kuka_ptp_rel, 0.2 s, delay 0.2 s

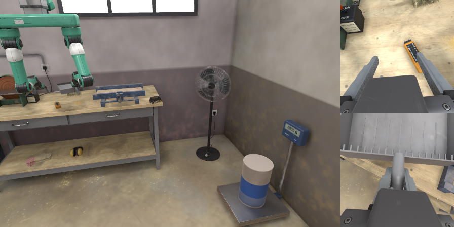R joints -25 -38 135 -1 -53 2, 228 -98 1114, 64 28 -71, 39 -92 -1, 22. L joints 5 -13 110 4 -51 -7, 376 221 1076, 72 1 -69, 0 -100 -2, 80. Torso joints 555. Base. Camera -1718 -545 1682, 89 -19 -41, -22 -98 -1

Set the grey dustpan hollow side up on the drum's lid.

R: PTP_REL {A1 0.04, A2 -0.01, A3 -0.01, A4 0.05, A5 0.02, A6 -0.06}
R: GRIP(0.5)
